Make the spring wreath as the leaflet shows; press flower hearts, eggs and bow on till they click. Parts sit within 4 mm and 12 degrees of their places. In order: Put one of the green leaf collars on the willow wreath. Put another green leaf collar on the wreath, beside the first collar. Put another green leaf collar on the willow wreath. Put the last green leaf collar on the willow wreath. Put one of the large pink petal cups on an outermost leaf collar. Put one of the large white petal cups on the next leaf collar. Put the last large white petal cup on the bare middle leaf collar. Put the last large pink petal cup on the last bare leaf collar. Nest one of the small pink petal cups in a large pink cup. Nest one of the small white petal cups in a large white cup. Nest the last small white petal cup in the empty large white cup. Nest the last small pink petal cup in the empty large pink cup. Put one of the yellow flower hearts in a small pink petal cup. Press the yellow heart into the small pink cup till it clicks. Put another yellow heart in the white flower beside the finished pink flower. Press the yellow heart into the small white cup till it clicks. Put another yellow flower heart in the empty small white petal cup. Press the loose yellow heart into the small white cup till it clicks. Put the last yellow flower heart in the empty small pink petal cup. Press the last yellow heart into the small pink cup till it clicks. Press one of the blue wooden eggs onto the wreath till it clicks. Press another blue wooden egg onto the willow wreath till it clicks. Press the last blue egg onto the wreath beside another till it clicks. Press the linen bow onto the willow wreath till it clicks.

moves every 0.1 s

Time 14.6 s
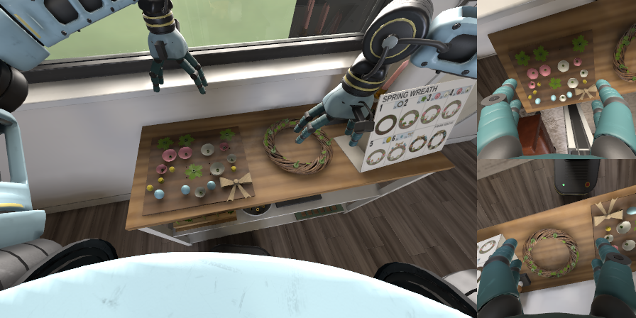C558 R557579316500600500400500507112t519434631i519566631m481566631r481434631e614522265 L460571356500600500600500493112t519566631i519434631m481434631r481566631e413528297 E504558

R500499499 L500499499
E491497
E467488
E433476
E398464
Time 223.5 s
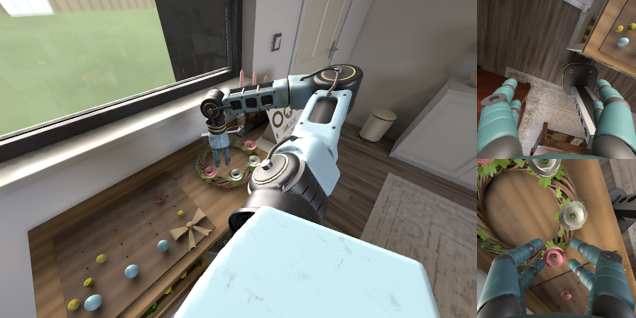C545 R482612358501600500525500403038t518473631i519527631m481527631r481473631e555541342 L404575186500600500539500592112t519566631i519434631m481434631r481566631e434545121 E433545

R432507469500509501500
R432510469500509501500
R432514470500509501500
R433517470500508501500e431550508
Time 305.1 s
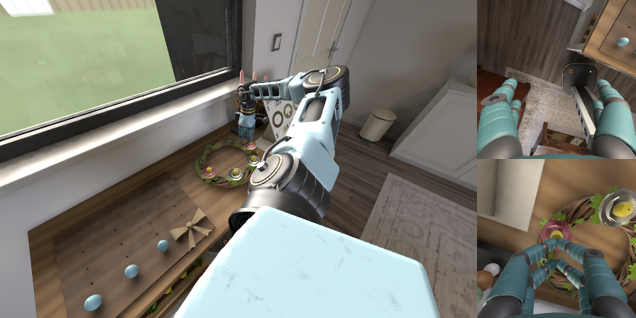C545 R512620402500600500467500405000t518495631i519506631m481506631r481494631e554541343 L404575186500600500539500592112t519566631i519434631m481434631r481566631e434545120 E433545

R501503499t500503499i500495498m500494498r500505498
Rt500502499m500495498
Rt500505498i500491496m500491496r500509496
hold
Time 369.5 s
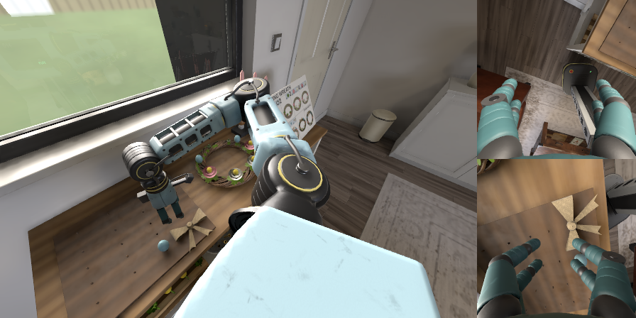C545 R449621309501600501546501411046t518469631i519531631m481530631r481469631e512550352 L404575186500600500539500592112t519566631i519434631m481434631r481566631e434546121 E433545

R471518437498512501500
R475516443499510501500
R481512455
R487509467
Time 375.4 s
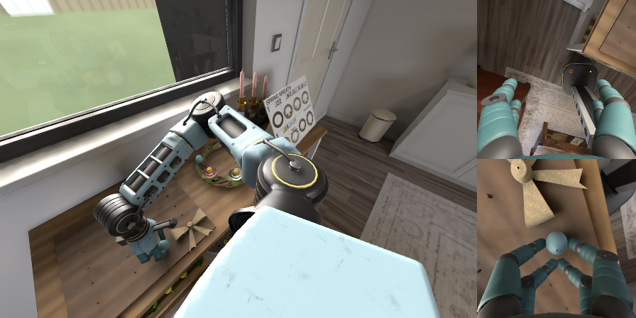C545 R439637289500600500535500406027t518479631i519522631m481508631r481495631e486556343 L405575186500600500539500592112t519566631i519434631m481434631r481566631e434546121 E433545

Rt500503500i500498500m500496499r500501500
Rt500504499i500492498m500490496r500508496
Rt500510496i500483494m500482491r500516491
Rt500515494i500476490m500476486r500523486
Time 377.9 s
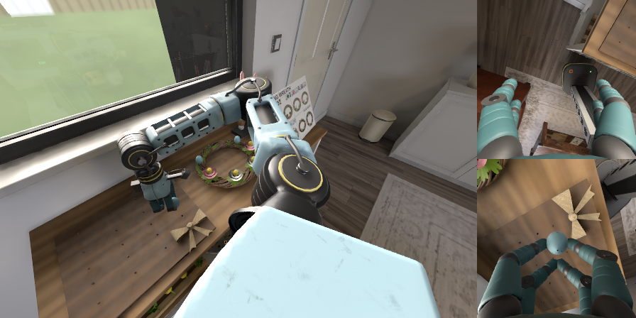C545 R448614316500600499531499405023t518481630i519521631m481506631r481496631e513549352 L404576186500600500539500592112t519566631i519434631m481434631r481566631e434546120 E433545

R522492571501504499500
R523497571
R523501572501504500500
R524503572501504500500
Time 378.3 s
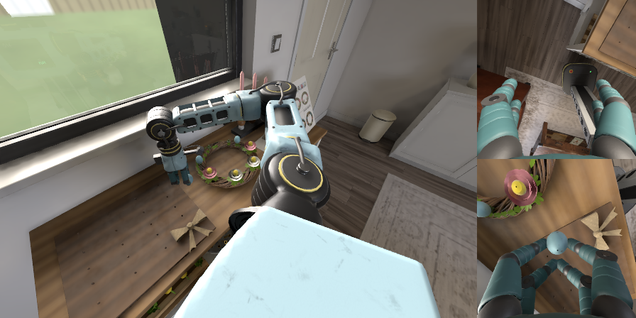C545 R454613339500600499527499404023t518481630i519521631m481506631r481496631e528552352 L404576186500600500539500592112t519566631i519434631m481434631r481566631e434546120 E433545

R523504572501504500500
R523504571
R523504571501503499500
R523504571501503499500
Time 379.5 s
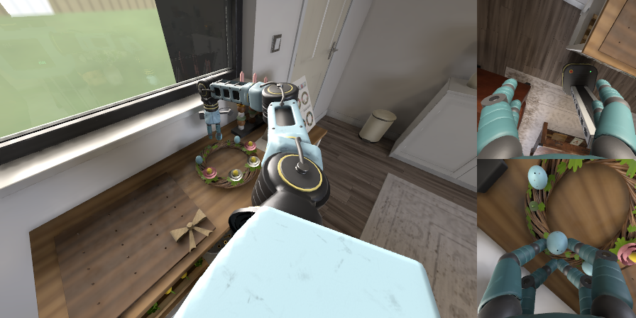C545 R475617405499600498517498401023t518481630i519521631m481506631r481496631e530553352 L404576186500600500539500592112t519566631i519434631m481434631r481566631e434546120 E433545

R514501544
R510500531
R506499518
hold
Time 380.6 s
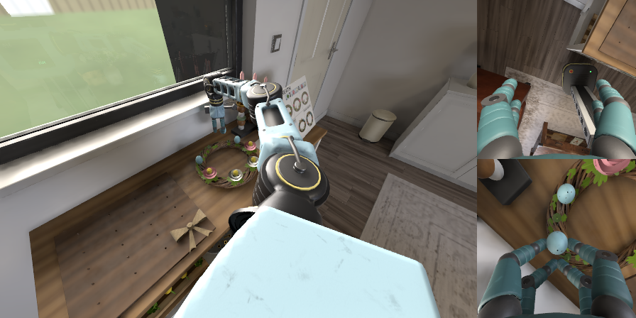C545 R478617416500600500516500401023t518481630i519521631m481506631r481496631e521553352 L404576186500600500539500592112t519566631i519434631m481434631r481566631e434546120 E433545

hold
hold
hold
R511507501
R520515502
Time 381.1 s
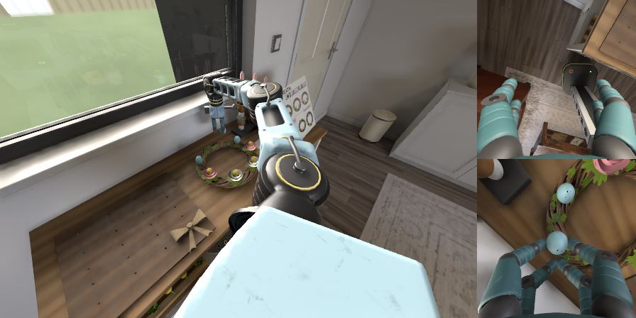C545 R478618416500600500516500401023t518481630i519521631m481506631r481496631e521553352 L404576186500600500539500592112t519566631i519434631m481434631r481566631e434546120 E433545

R523523503
R518525502
R510522501
R504517499
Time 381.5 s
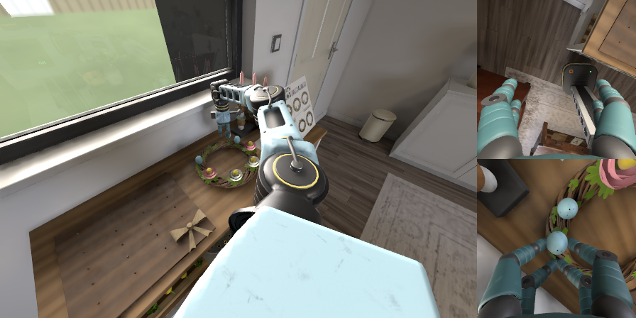C545 R484625417500600500515500401023t518481630i519521631m481506631r481496631e523555352 L404576186500600500539500592112t519566631i519434631m481434631r481566631e434546120 E433545

R501512499
R501509498
R501506499
hold
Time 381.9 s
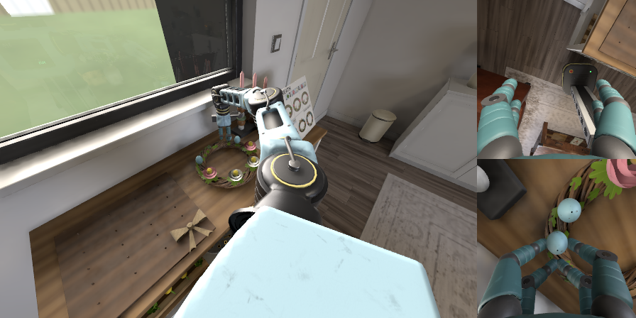C545 R485629417500600500516500401023t518481630i519521631m481506631r481496631e523557352 L404576186500600500539500592112t519566631i519434631m481434631r481566631e434546120 E433545

hold
hold
hold
R500501499t500519492i500467483m500468479r500531479
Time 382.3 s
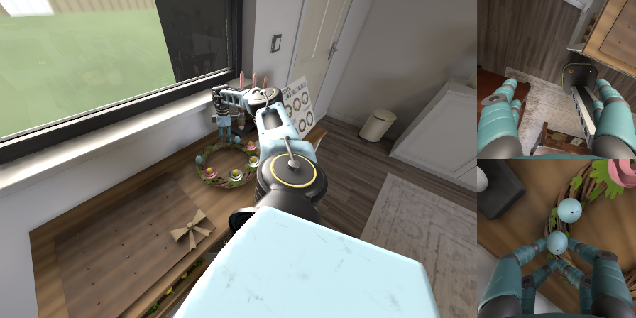C545 R485630417500600500515500401023t518481630i519521631m481506631r481496631e523557352 L404576186500600500539500592112t519566631i519434631m481434631r481566631e434546120 E433545

R500504499t500523489i500462478m500464473r500535473
R500507499
R501509499i500462478r500535472
R501509499
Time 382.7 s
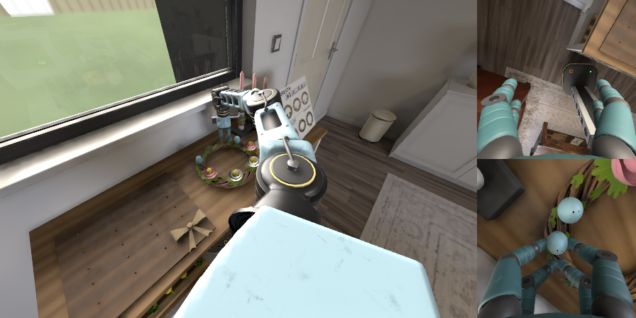C545 R484631417500600500515500401022t518482630i519520630m481506631r481496631e522557352 L404576186500600500539500592112t519566631i519434631m481434631r481566631e434546120 E433545

R501510499
hold
R501508500
R501503500t500525489i500464480
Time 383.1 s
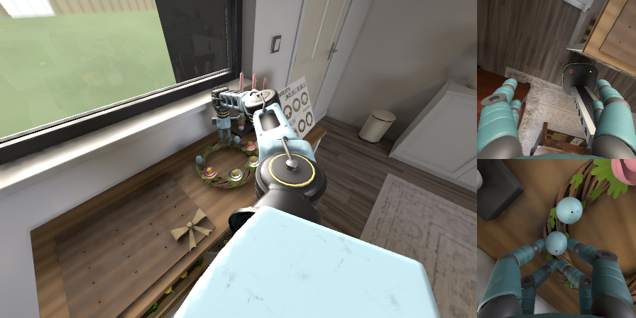C545 R484632417500600500515500401022t518481630i519519630m481506631r481496631e521558353 L404577187500600500539500592112t519566631i519434631m481434631r481566631e434546121 E433545

R501498500
R501495500
R501493500
hold
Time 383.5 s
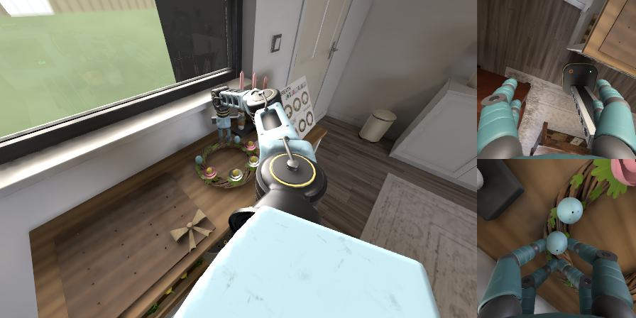C545 R485631416500600500515500401022t518482630i519520630m481506631r481496631e522557352 L404576186500600500539500592112t519566631i519434631m481434631r481566631e434546120 E433545

hold
hold
hold
hold
R500500499t500518493i500470486m500471481r500528481
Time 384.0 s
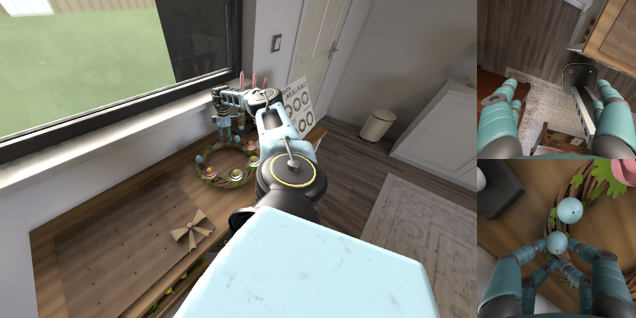C545 R485630416500600500515500401022t518482630i519520630m481506631r481496631e523557352 L404576186500600500539500592112t519566631i519434631m481434631r481566631e434546120 E433545

R500502499t500506498i500489497m500489495r500510495
Rt500499500i500501500m500501500r500499500
Rt500497500i500503500m500503500r500497500
R501499498t500495500i500505500m500505500r500495500
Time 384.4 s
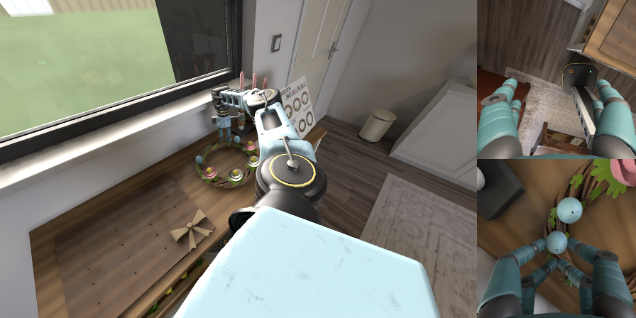C545 R484631417499600500515500401026t518480630i519522631m481508632r481494631e522557352 L404576186500600500539500592112t519566631i519434631m481434631r481566631e434546120 E433545

R501496498t500487501i500512500m500520500r500478500
R501487499t500487501i500510500m500519500
R501475498t500494500i500504500
R499460493500499500500t500503500i500498500m500507499
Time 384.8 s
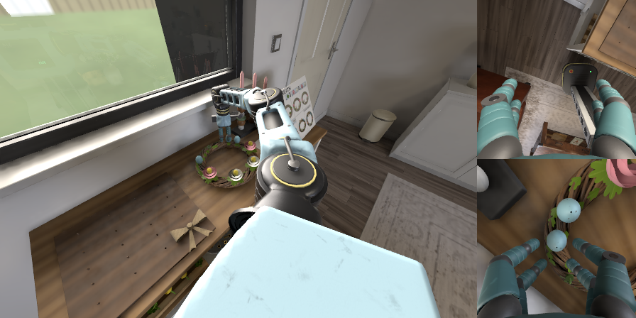C545 R485628417500600500515500401048t518467631i519532631m481525632r481475632e523556352 L404576186500600500539500592112t519566631i519434631m481434631r481566631e434546120 E433545

R497450485500497500500
R493454468500494500500
R489465451500492500500
R486481437500491499500
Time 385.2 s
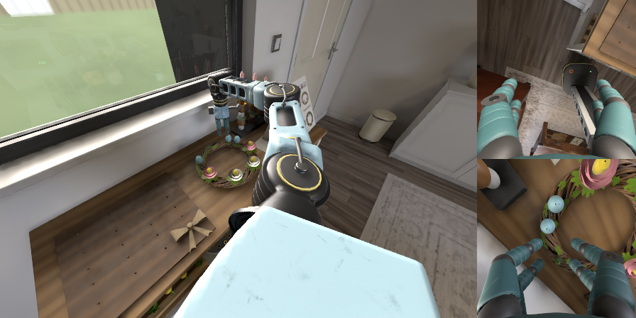C545 R483614409499600501520501402040t518472631i519529631m481528631r481472631e533553351 L404576186500600500539500592112t519566631i519434631m481434631r481566631e434546120 E433545

R485492430499491499500
R484498427499490500500
R483501427498490500500
R483502427498490500500
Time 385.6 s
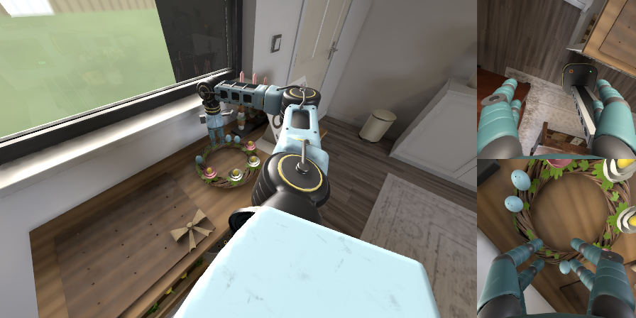C545 R477613388500600502530501405040t518472631i519529631m481528631r481472631e544554349 L404576186500600500539500592112t519566631i519434631m481434631r481566631e434546120 E433545

R483503426498490500500
R484503426498490500500
R483504426499490500500
R484506427499490500500
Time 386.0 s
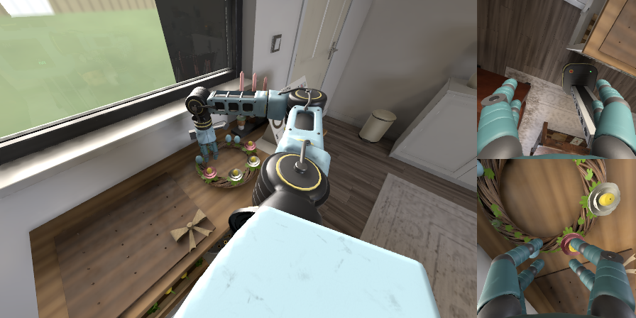C545 R472614365500600501540501408040t518472631i519529631m481528631r481472631e546555348 L404576186500600500539500592112t519566631i519434631m481434631r481566631e434546120 E433545

R484508427498491500500
R484512427498491500500
R484514428498490500500
R484517428498490500500
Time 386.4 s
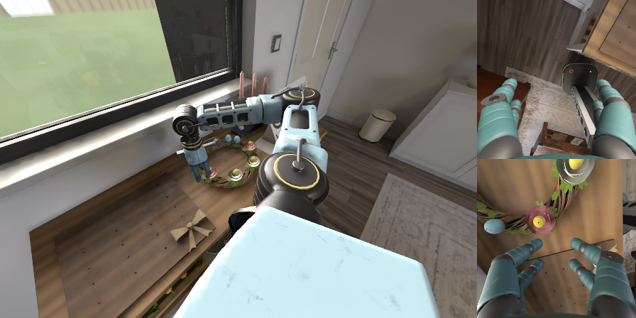C545 R466617343500600501549501413040t518472631i519529631m481528631r481472631e542554349 L404576186500600500539500592112t519566631i519434631m481434631r481566631e434546120 E433545

R484518429499490500500e462496509 Le501500500
R484520429499490500500e455495508
R485519431499490500500e449493506
R487519436499491500500e448496505
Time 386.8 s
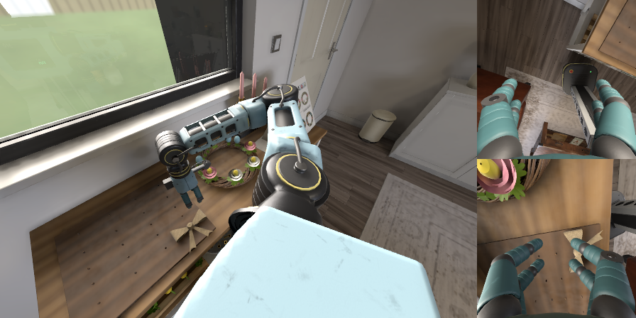C545 R461623321500600501558501419040t518472631i519529631m481528631r481472631e529554352 L404576186500600500539500592112t519566631i519434631m481434631r481566631e434546120 E433545

R489517444498493500500e450498501
R491513456
R494510468
R497506481499499501500
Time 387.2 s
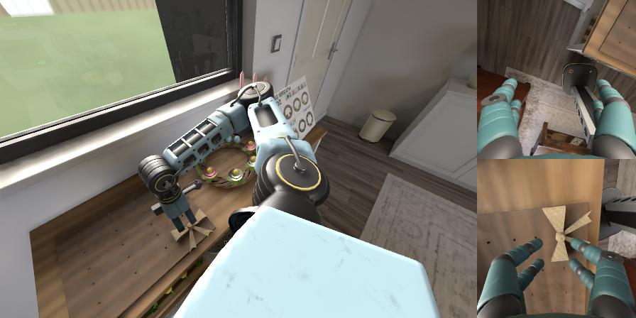C545 R457627306501600501563500422040t518472631i519529631m481528631r481472631e515553352 L404576186500600500539500592112t519566631i519434631m481434631r481566631e434546121 E433545

hold
R501501496
hold
hold
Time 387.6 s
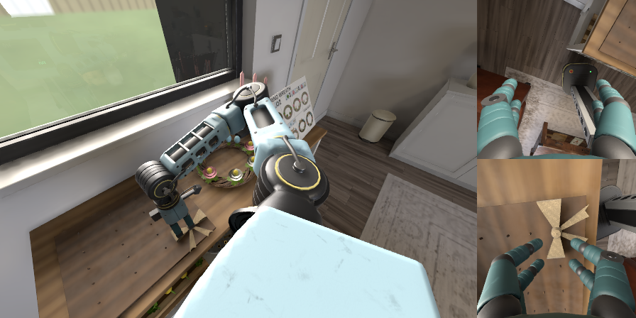C545 R457628304500600500563500423040t518472631i519529631m481528631r481472631e513553352 L404576186500600500539500592112t519566631i519434631m481434631r481566631e434546120 E433545

hold
hold
hold
R501500501
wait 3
R501508500
R501517500
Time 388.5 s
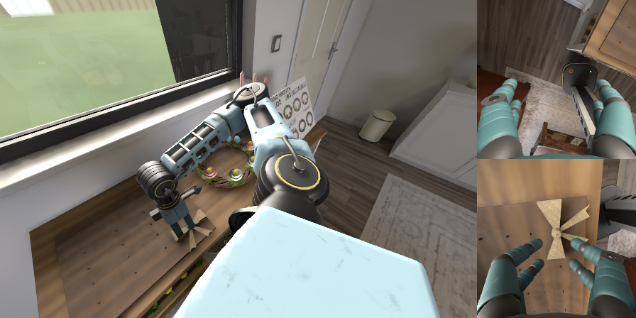C545 R457629304500600500563500423040t518472631i519529631m481528631r481472631e513553352 L404576186500600500539500592112t519566631i519434631m481434631r481566631e434546120 E433545

R501525500500499500500
R501528499
R501525499
R502519499
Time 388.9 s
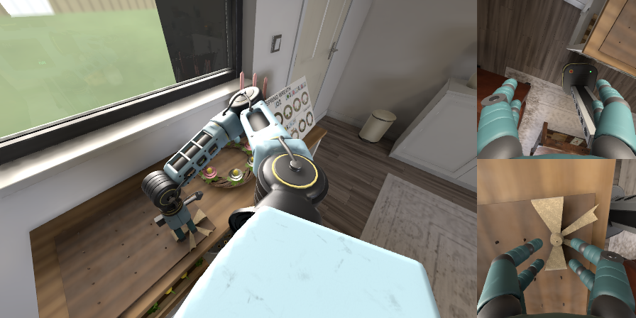C545 R457638304500600500564500423040t518472631i519529631m481528631r481472631e511556352 L404576186500600500539500592112t519566631i519434631m481434631r481566631e434546120 E433545

R502511500
R501505500
hold
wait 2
Rt500504500i500495500m500495500r500506500
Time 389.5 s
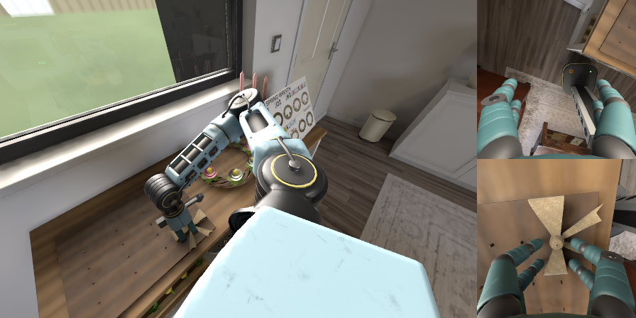C545 R457640304500600500564500423040t518472631i519529631m481528631r481472631e510557352 L404576186500600500539500592112t519566631i519434631m481434631r481566631e434546120 E433545

hold
Rt500504500
Rt500504500i500495500m500495500r500506500
Rt500504500i500496500m500495500r500506500
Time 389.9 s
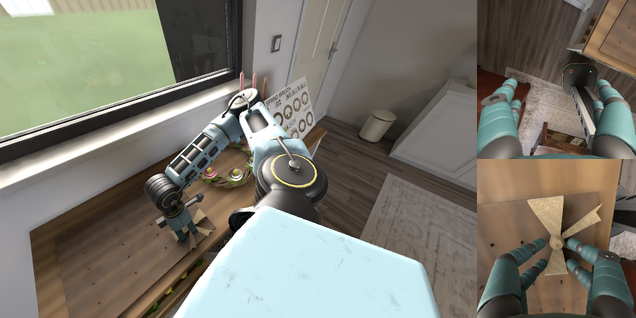C545 R457640304500600500564500423030t518477631i519524631m481523631r481478631e510557352 L404576186500600500539500592112t519566631i519434631m481434631r481566631e434546120 E433545

Rt500504500i500496500m500495500r500506499
Rt500504500i500496500m500501500r500500499
Rt500504500i500496500
Rt500504500i500496500
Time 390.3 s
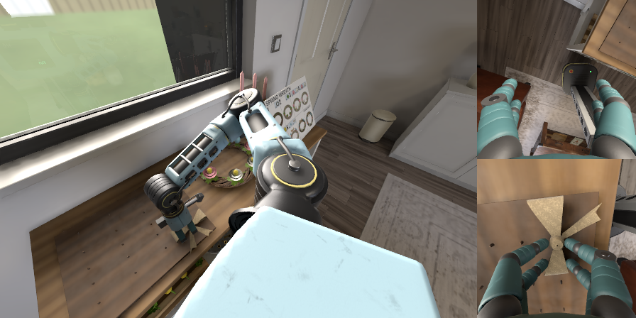C545 R457640304500600500564500423021t518482631i519519631m481523631r481479631e510557352 L404576186500600500539500592112t519566631i519434631m481434631r481566631e434546120 E433545

Rt500504500i500496500
Rt501500500i500499500m500498500r500501500
Rt500503499i500494498m500492498r500507499
Rt500506497i500489496m500487496r500512497
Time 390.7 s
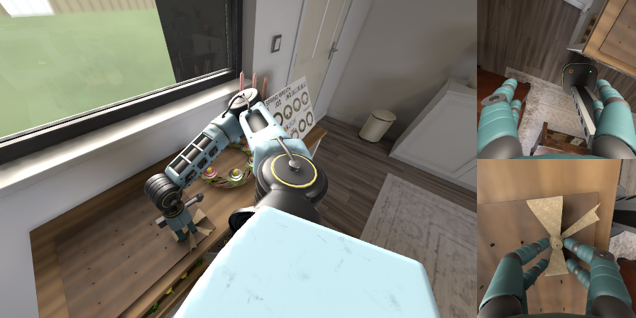C545 R457640304500600500564500423018t519483631i519518631m481522631r481480631e510557352 L404576186500600500539500592112t519566631i519434631m481434631r481566631e434546120 E433545

Rt500508497i500487495m500486496r500513496
R501496500m500488496
R501490500
R501480500
R501469500
